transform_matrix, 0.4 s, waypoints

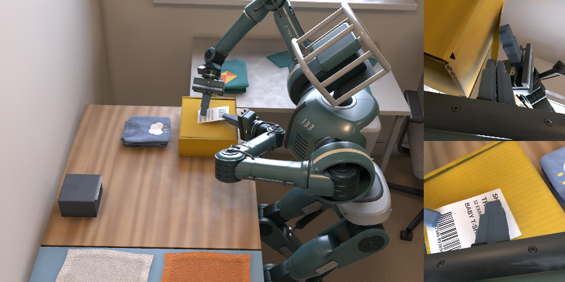R 417 -264 106, 18 72 -67, 97 -25 -1, 0. L 335 -235 108, 75 -65 -13, 17 0 99, 0. Base. Camera 432 1168 1220, -3 -75 -66, -100 1 3
right matrix: 0.175 0.968 0.181 0.417 0.646 -0.252 0.720 -0.264 0.743 -0.009 -0.670 0.106; gripper: 0.000
left matrix: 0.636 0.170 0.753 0.335 0.763 0.004 -0.646 -0.235 -0.113 0.985 -0.127 0.108; gripper: 0.000
base: 0.000 0.000 0.000

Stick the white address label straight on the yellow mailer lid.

right matrix: 0.175 0.968 0.182 0.417 0.647 -0.252 0.720 -0.264 0.742 -0.009 -0.670 0.099; gripper: 0.001
